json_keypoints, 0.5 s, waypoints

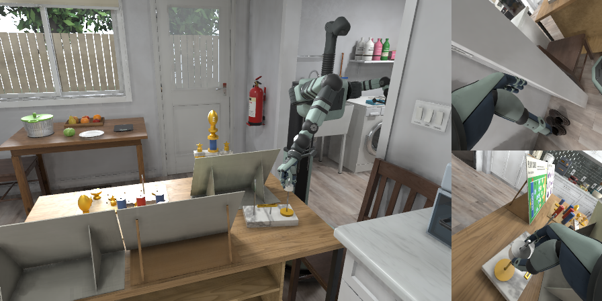R 436 -565 948, 37 -5 -93, -18 -98 -1, 18, tips 13 19 104, 13 61 105, 5 38 53, -8 36 47. L 217 401 1048, 0 1 -100, -77 64 0, 81, tips 13 10 103, 18 -89 104, 3 -90 105, -11 -90 102. Base. Camera 1277 -1334 1507, -82 45 -34, 48 88 1
{"right": {"points": [392.1, -558.1, 1059.2, 439.6, -546.1, 948.1, 432.7, -583.2, 947.5], "thumb": [12.7, 18.8, 104.3], "index": [13.0, 60.7, 105.4], "middle": [5.3, 37.7, 52.7], "ring": [-8.4, 35.8, 46.8]}, "left": {"points": [216.2, 400.0, 1167.7, 178.0, 433.1, 1047.8, 255.6, 369.0, 1047.7], "thumb": [12.6, 10.3, 103.3], "index": [17.7, -89.0, 104.3], "middle": [3.4, -89.5, 105.3], "ring": [-10.6, -90.1, 102.1]}, "base": [0.0, 0.0, 0.000]}

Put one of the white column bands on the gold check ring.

{"right": {"points": [393.1, -558.1, 966.6, 439.6, -553.1, 855.4, 435.2, -576.5, 855.1], "thumb": [14.6, 39.3, 98.4], "index": [14.9, 39.8, 99.4], "ring": [-8.4, 34.9, 47.5]}, "left": {"points": [215.9, 399.8, 1167.9, 177.8, 433.0, 1048.0, 255.3, 368.9, 1047.8]}, "base": [-0.7, 0.0, 0.001]}
